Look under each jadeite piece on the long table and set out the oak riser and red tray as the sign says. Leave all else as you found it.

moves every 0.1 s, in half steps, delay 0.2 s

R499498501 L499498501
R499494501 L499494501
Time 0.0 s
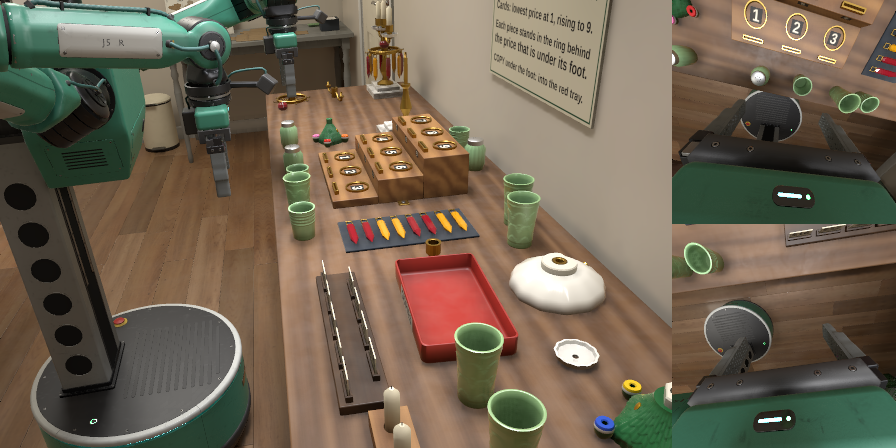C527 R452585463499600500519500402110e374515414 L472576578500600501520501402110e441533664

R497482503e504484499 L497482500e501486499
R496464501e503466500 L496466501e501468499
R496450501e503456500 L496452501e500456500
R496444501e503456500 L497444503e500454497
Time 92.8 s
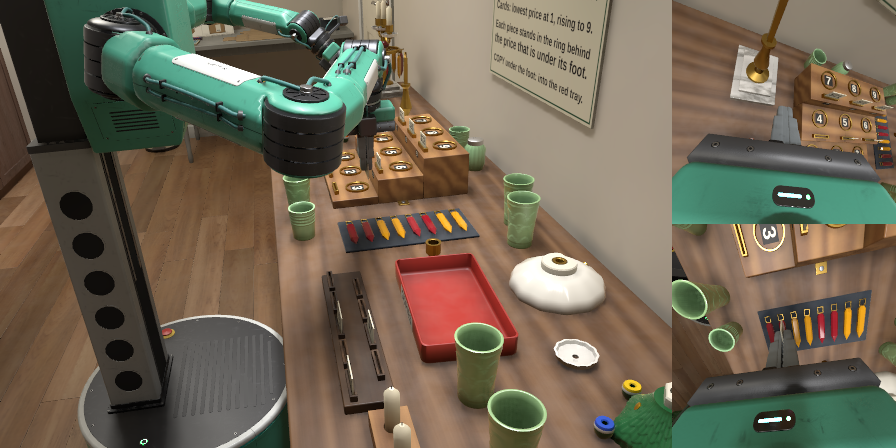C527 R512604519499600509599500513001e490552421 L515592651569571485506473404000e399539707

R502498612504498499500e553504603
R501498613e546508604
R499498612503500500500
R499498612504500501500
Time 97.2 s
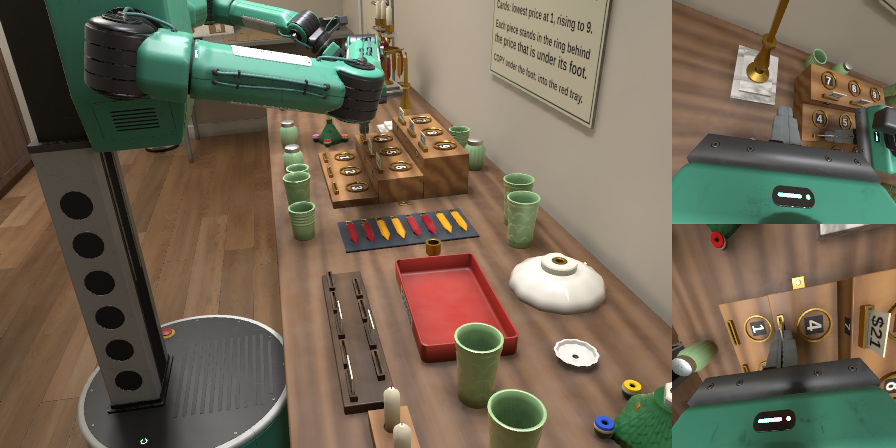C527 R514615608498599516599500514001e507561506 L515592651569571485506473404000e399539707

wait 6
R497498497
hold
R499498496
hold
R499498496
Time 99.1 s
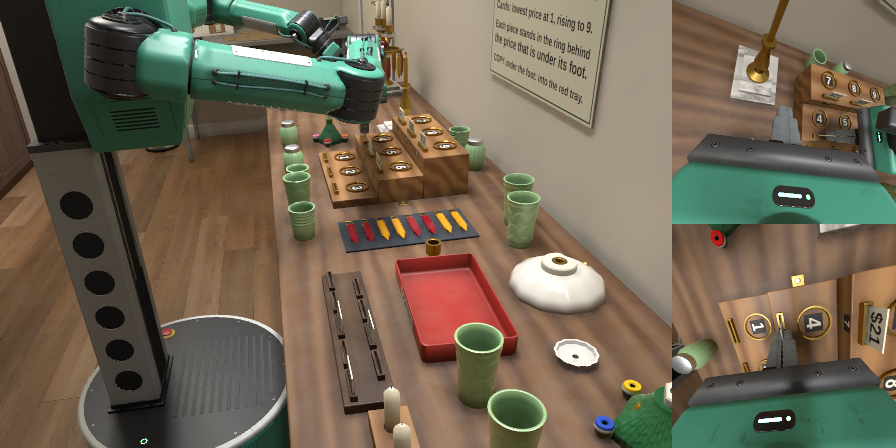C527 R514615607498599516599500514001e507561506 L515592651569571485506473404000e399539707

R499498496
R499498496
R499498496
hold
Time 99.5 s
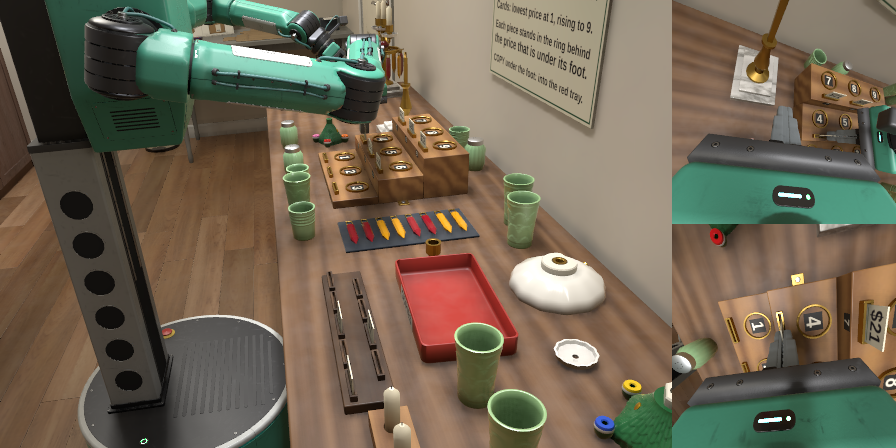C527 R514615607498599516599500514001e508561505 L515592651569571485506473404000e399539707

hold
hold
R499494499
R497490500
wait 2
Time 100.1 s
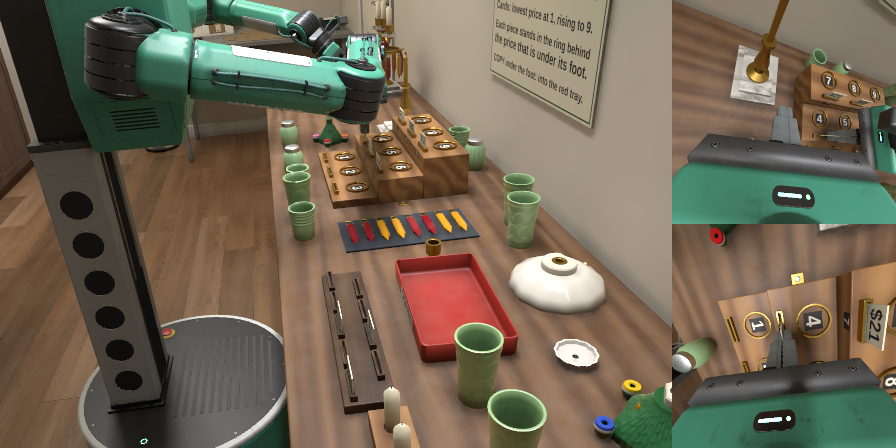C527 R514614607498599516599500514001e508561505 L515592651569571485506473404000e399539707

hold
R497498500
R496498504
R496500507503500500500
R497500509
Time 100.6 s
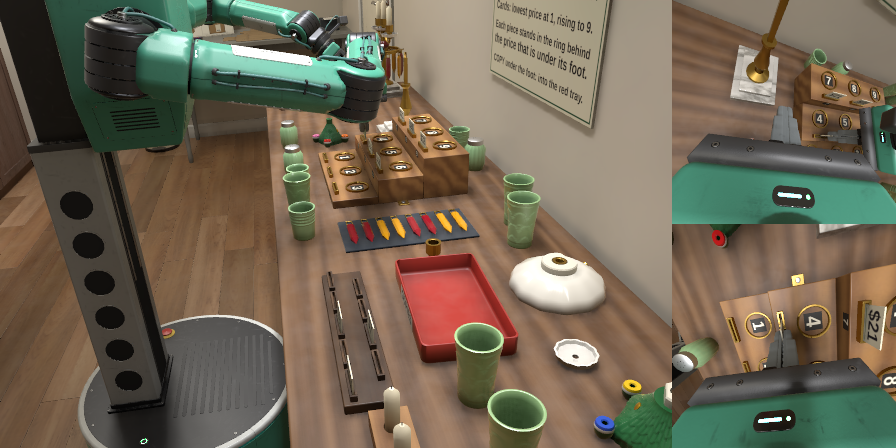C527 R514614607498599516599500514001e508561506 L515592651569571485506473404000e399539707

R497504506
R499506501
R499508496
R500504492
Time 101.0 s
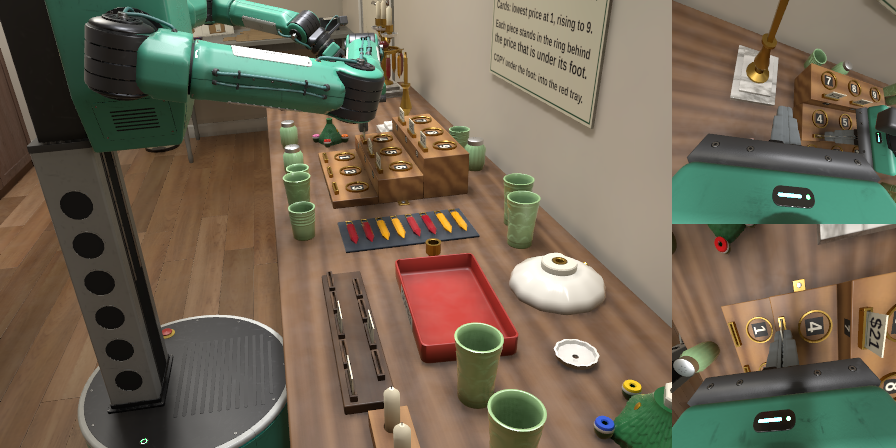C527 R514615609498599517599500514001e507562507 L515592651569571485506473404000e399539707

R499504493493500499500
R500508497486500497500
R499510501483500497500
R499508501482500496500
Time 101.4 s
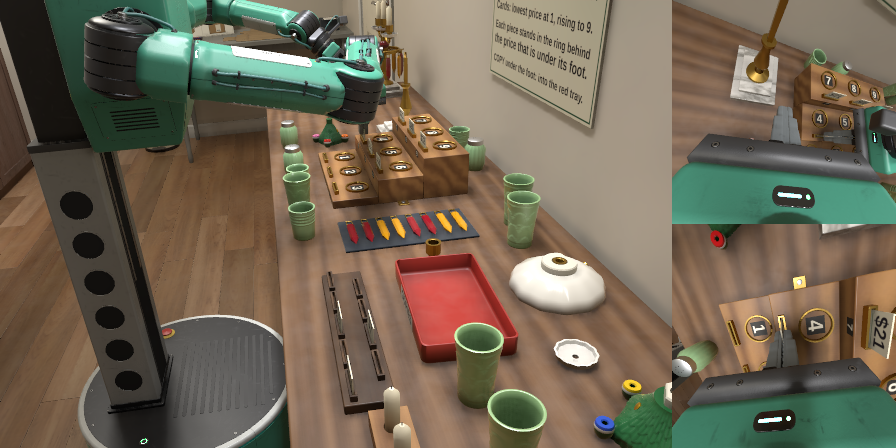C527 R514616608498599514599500514001e507562507 L515592651569571485506473404000e399539707

R499506501482500496500
R499504501487500499500
R499500499
hold
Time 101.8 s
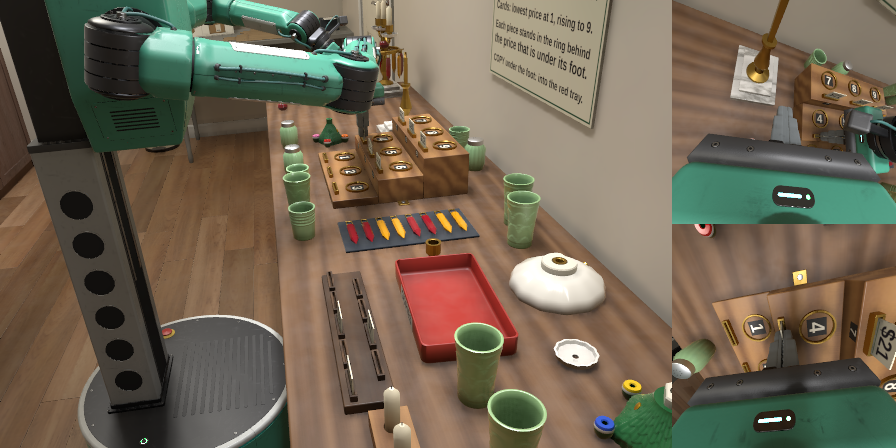C527 R513618609500600500599500514001e505560515 L515592651569571485506473404000e400539707

hold
R499498499501500499517
hold
hold
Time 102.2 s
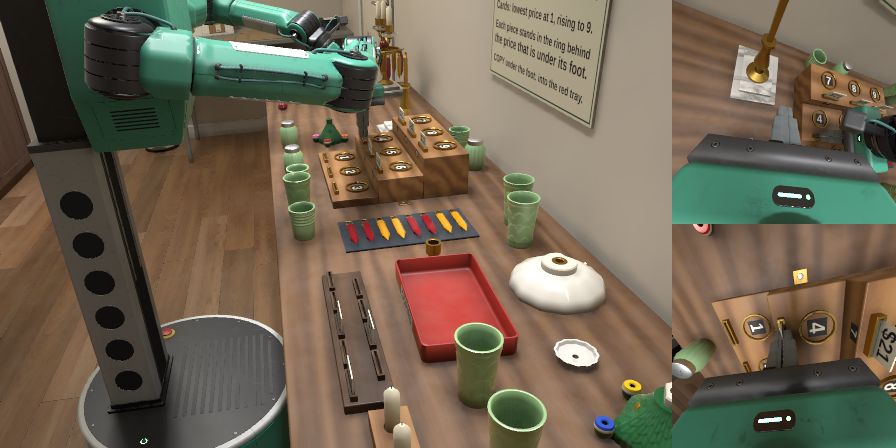C527 R514618609500600500599500514001e505559516 L515592651569571485506473404000e400539707

hold
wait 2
R499470499
R497444492e508468497
R497442460
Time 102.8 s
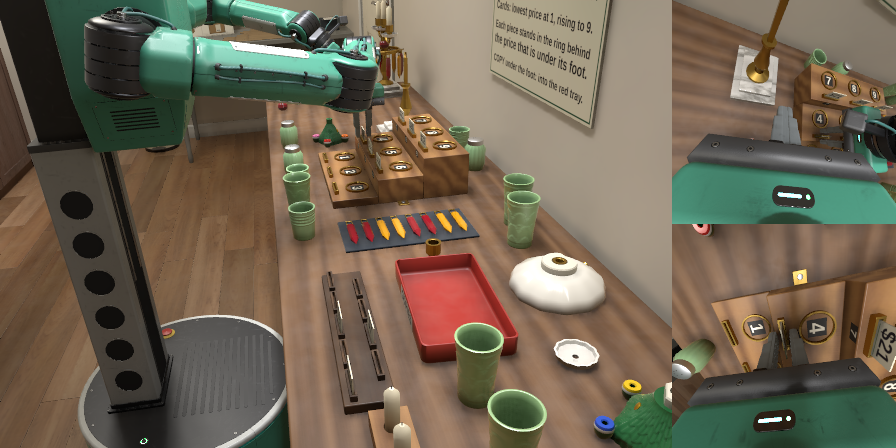C527 R514618609500600500599500514018e505559516 L515592651569571485506473404000e400539707

R494462426
R492482400
R492494388
R491498384e514502392
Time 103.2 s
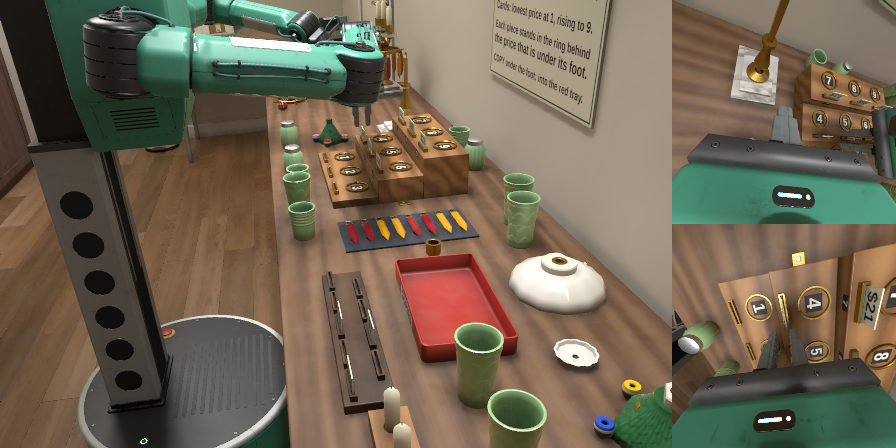C527 R513608599501600500599499514018e508555508 L515592651569571485506473404000e400539707

R489498386
R489498386
R491502387
R492500383
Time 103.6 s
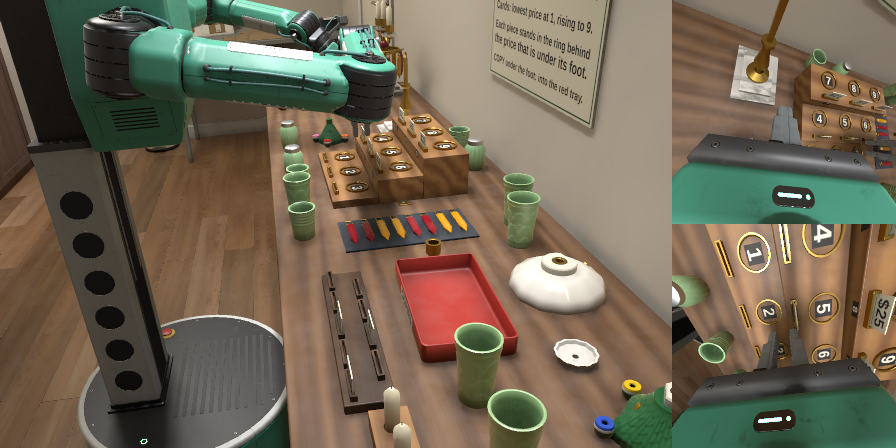C527 R511608576501600500599499514018e511555485 L515592651569571485506473404000e399538707

R491500384
R491500384e475492391
R492500385
R492500385
